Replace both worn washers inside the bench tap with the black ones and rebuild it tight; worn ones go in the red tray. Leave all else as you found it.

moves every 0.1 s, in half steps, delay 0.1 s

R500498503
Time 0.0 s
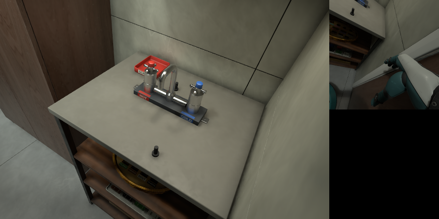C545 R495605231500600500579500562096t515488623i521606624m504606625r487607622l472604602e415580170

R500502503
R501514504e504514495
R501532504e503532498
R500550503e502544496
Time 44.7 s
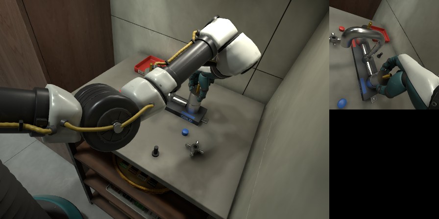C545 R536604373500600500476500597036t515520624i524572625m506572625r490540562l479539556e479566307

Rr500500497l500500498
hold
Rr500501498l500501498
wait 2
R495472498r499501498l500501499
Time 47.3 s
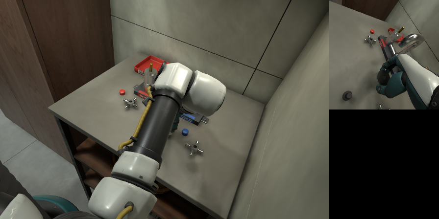C545 R514614348500600500476500597036t515520624i524572625m506571625r490543556l478542551e481573258

R494520499t501514497i499492498m500494498
R497510501500496500500t500505500i500497500m500498500
R497500501500494500500t500499500i500501500m500501500
Rt500497500i500504500m500503500
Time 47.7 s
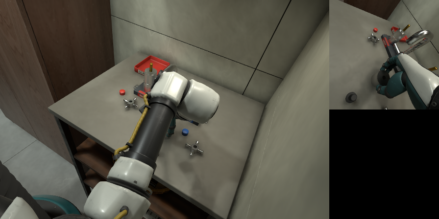C545 R513619348500600500474500597038t515519625i524572626m506572625r490543556l478542551e479576258

R498496499500498500500t500496500i500505500m500505500
Rt500493500i500508500m500509500r500498504l501498502
Rt500495500m500506500r500499504l500499503
Rt500498500i499503500r500498507l501498506
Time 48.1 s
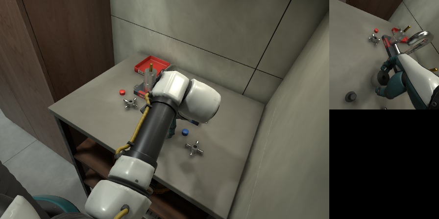C545 R513618348500600500473500596051t515514625i524579626m506579625r490542558l478541552e479576258

Rl500499504
Rr500500504
R499498502r500500502l500500502
Rr500500502
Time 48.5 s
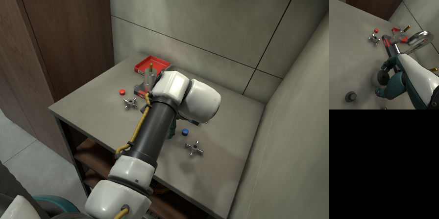C545 R513618348500600500473500596053t514513625i523581626m506581625r490541564l478539557e479576258

hold
Rr500500501l500500501
hold
Rl501500501
R498486499
R498466499
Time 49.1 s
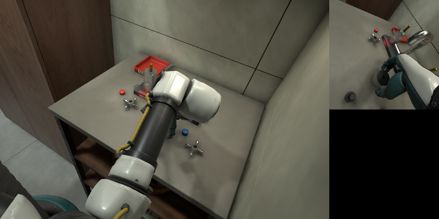C545 R513619348500600500473500596053t514513625i523581626m506581625r490541566l479539559e479576259

R503446499500512500500t501505500i500495500m500495500
R511440501500532500500
R525434503500550500500t500505500i500495500m500495500
R542428510500560500500t500504499
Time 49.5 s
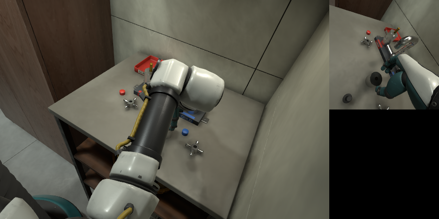C545 R515609348500600500487500599045t515517625i523576626m506576625r490541566l479539559e482570255

R554424520500564500500t501513498i500494499m500494499r500500498l500500499
R559422529500564500500t500505499i500496499m500497499r500499500l500499500
R559426540500564500500t500498500i500501500m500501500r500500501l500500501
R553430553500564500500l500500501
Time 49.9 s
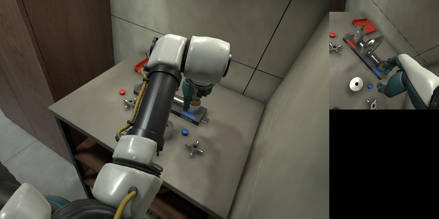C545 R527593352500600500531500595031t516525623i523571625m506572625r490540565l479539559e483570260

R543440564500566500500
R530454569498566499500
R515482568498566499500
R504512559498566499500
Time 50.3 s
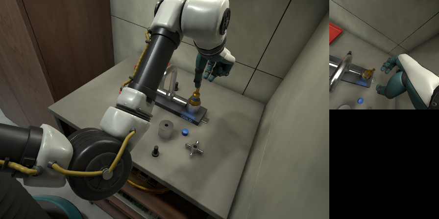C545 R536583365499600501571500571039t515520624i523574625m506575625r490540566l479539560e477578292

R498546543498558499500
R496576523496542498500
R495592506498524499500
R496588500
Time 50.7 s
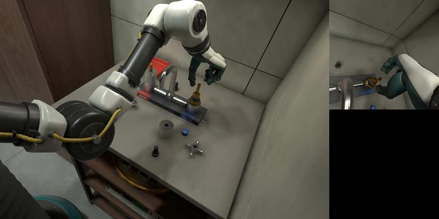C545 R536594372499600500591501541040t515520624i523574625m506575625r490540566l479539560e466581310

R496570498t500510500i500489500m500489500
R496550500t500506500i500497500m500497500r500500499l500500499
R496530500t500503500i500497500m500497500r500499500l501500500
Ri500496500m500495500l501500500
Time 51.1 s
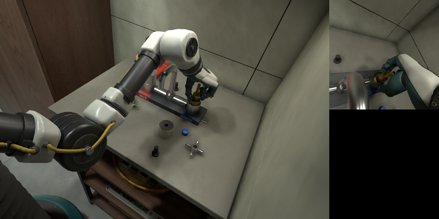C545 R536608372500600500592500539028t515526624i523569625m506569625r490540566l479539559e462587307

Rt500507499i500494499m500495499r500500499l500500499
Rt500509499r500501498l500500498
Rt501511498i499495499m500495498r500500497l500500498
Rt501512497i499495499r500500497l500500498
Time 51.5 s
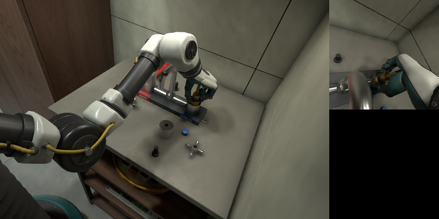C545 R536609372500600500592500539028t515525624i524567625m506568625r490540565l479539558e462587307

Rt501513497i499494498m500494498l500500498
Rt501513497i499493498m500493498r500501498l500501498
Rt501514496i499492498r500501498l500501498
R498496499500498500500t501515496m500492497
R496496498500488500500t501517496i499491498r499501498
R497496497501478498500
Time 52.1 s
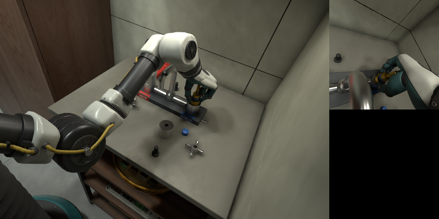C545 R536609372499600500592500540027t516526624i524567625m506568625r490541561l479540555e462587307

R497496497501472498500t500519495i499490498m500491497l500500499
R498496499500470500500i499489497m500490497r500501499
R498496499500470500500t497520494i498488497r500501498l500501499
R498496499500470500500t496521493i498487496l501501499
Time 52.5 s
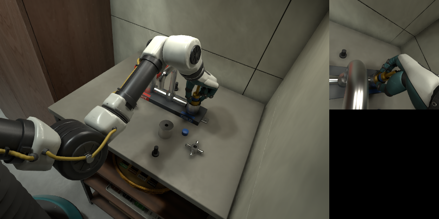C545 R536609372500600500583500555026t519526624i524568626m506567625r490542559l478540554e464587303

R496496500500470500500t495523492i499486496m500490496
R496496500500470500500
R495496502500470500500t496524491i499484495r500500499l500500499
R495496502500468500500t495525491
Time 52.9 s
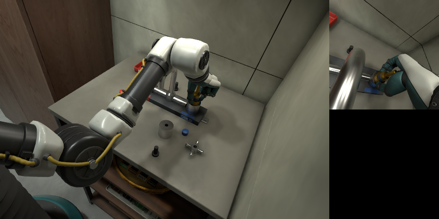C545 R537609372500600500571500571025t519527624i524569626m506565625r490542558l479541553e467586300

R495496502502468501500
R497496503502468501500t494526491i497483495m500490496r500501499l500500499
R495496502502470501500
R495496502500472500500
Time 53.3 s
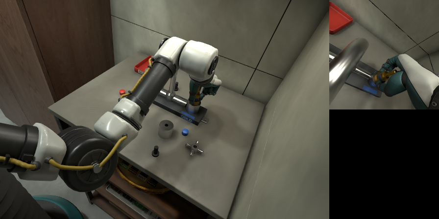C545 R537609372500600500554500584024t520527624i524568626m505565625r490543557l478541552e470584297

R495496502500480500500
Rt493526490r500500499
hold
Rt492526490
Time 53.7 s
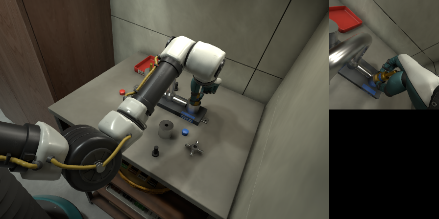C545 R537609372500600500543500590024t519527624i523568626m505565625r490543556l478541551e472583297

hold
Rt497514496i499492498m501495498
R498496499t503500500i500501500m500499500
Rt505498500i500503500m500501500
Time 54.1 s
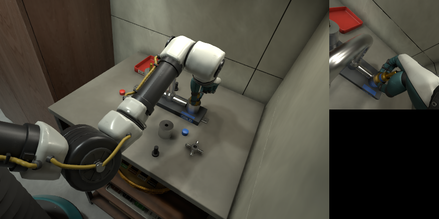C545 R536609372500600500543500591025t514526624i524567625m505566625r490543556l478541551e472583297

Rt503497500i500505500m499503500
Rt501495500i499507500m500507500r500499502l500500501
Rt499495500i500504500m501508500r500497503l501497503
Rm502505500r500498506l501498505
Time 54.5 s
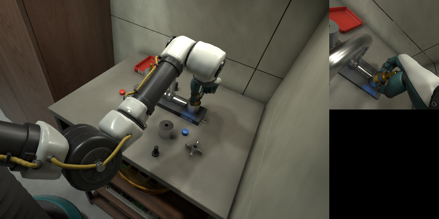C545 R536609372500600500542500591034t517522624i524573626m504569625r490543556l478541551e472582297

Rt498499500r500499504l500499503
Rl500500502
Rr500500502l501500502
Rl501500502
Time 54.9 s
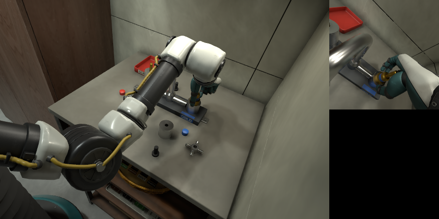C545 R536609372500600500542500591040t515519624i524575626m506574625r490541562l478539556e472582297

Rr500500502
Rr500500502l500500502
Rr500500502
R496494498r500500502
R495494498500506500500
R495494498500540500500
R496496498500578500500t500505500i500493500m500495500
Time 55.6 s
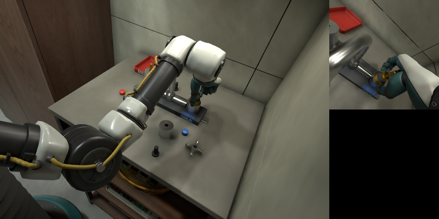C545 R536609372500600500544500590040t515519624i524575626m506574625r490541566l479539559e472583297

R496498500500598500500t500502500i500498500m500499500
R496496500501596498500t501513498i499493499m500494499r500500498l500500499
R496494500499564497500t500503500i500499499m500496500r500499500l500500501
Rt500502501i500499500r500500501
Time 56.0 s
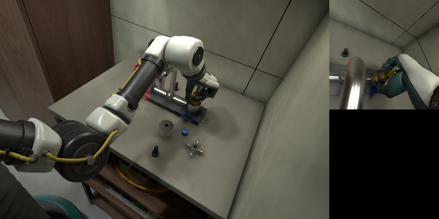C545 R536609372499600500586500550032t515524624i524571625m506571625r490541565l478539559e464588304

Rt501503500i500497500m500499500r500500501l501500501
R499496497500500500500t502517495i499490498m500493497r500501498l501501498
Rt503529489i498485496m499488495r500500497
Rt504531488i498484495m499486495r500500497l501500497
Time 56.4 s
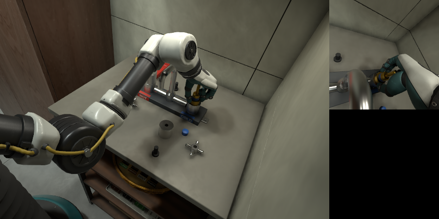C545 R536609372500600500592500540028t515526624i524569625m506569625r490540565l479539559e462588306

Rt504531488i498482495m499485495r500500497l500500497
Rm500486495r500500497
Rt504528490i498484496m500488496r500500497l500500498
R497496501500494500500t503522493i498488497m501492497r500500497l500501498
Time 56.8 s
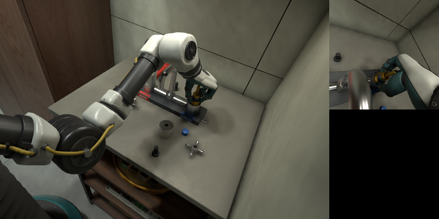C545 R536609372500600500592500540025t515527624i524568625m505566624r490540561l479540556e462588306

R497496501500484500500l500501498
R497496501500474500500t503524492i498487496r500501497l500501498
R497496501500470500500t503528490i498485495m500490496l500501498
R497496501500470500500t502531488i497483495m499488495l500501498
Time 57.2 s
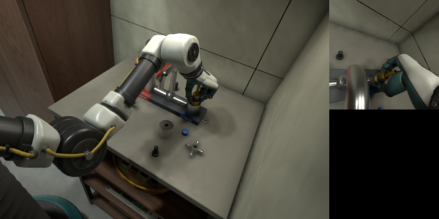C545 R536609372500600500587500548026t516527624i524568625m506567625r490541558l479541553e463587305

R496496500500470500500t503532487r499501499
R496496500502470501500
R498496499502470501500i498482494r499501499
R498496499500472500500
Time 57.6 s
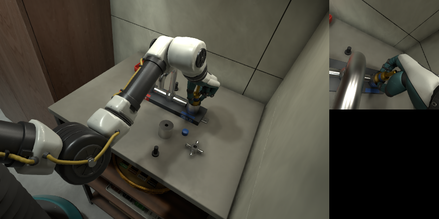C545 R536609372500600500575500566025t515528624i523569625m505566624r490542556l478542551e466587300

R497496501501472498500
R497496501501470498500t503527490i498484495m501490496r500501499
R497496501500470500500t502524492i498486496m501492497
R497496501500470500500t503527490i498485495m501490496
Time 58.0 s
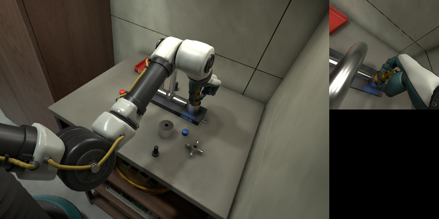C545 R536609372501600500560499580025t515528624i524568625m505566624r490542556l478542551e469585297

R497496501500472500500t502522493i498487497m500492498
R496496500502478501500t503526491i498486496m500490497
R496496500502488501500t503529489i498484495m500489496
R496496500500496500500t504532487i498483494m500487494
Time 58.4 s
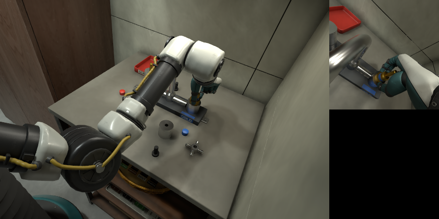C545 R536609372500600500543500590026t515527624i524568625m506567625r490543556l478542551e472583296

R496496500
hold
R496496500500498500500t504531488i497483495m500488496
R496496500500486500500t504530489i497484496m500489496
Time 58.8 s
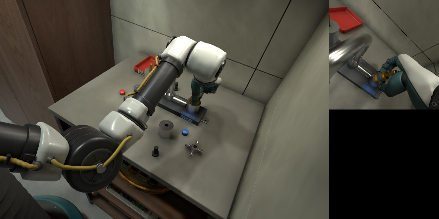C545 R537609372500600500542500591025t514527624i525568625m506566624r490543556l478542551e472582296

R493496501500472500500
R493496501500464500500t504528490
R493496501500458500500t504527490i498485495m500489496
R494496499499444502500t504526491i498486496m500490496
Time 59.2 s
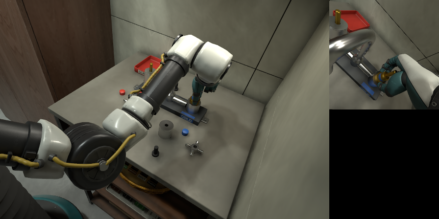C545 R537609372501600500526500596025t514527624i524568626m506567625r490543556l478542551e474580297

R494498499499436502500t503520494i498490497m500493497
R494496499500452500500t501507498i499496499m500497499
R492496499500482500500t500499500i500501500m500501500
R494498499500528500500t500497500i500503500m500503500
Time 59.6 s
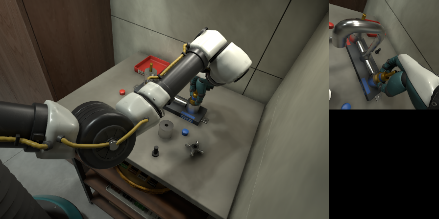C545 R537609372500600500489500599026t514526624i523568625m506567625r490543556l478542551e478572302

R495498498499566502500t500496500i500505500m500505500
R495498498500588500500
R496496498500596500500i500502500m500501500r500500501l500500501
R496498500500598500500t501499500r500498504l501498503
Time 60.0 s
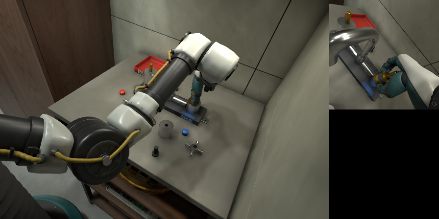C545 R536609372500600500525500597036t514522624i524573625m506572625r490543556l478542551e474580297

R497498501500600500500t501500500i500499500m500500501r500497505l501498505
R497498501498600499500r500498506l500499503
R498494499498600499500l500500502
R496496498498600499500l500500502
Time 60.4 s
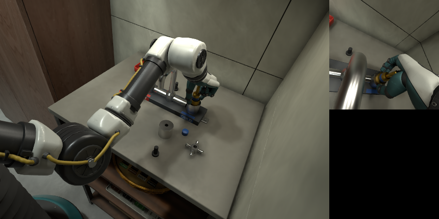C545 R536609373499600501582500558036t515521624i524572625m506572626r490540561l478540555e465587303

R496496498498600499500r500500502
R497496501498600499500r500500502l500500502
R498496499496596498500t500503501i500496500m500496500r500500503l501499503
R496496498496570498500t500504501i500495500m500494500
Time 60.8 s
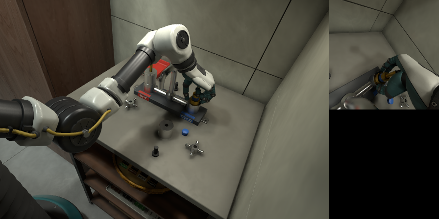C545 R536609373500600501600501491036t515521624i524572625m506572626r490540564l478540557e458584318

R496496498498536499500t500505500i500495500m500494500
Ri500499500m500498500
R495496498500500500500t501510498i499495499m500495498r500500499l500500499
R496496498500468500500t502521494i499491497m499490495r500500497l500500498
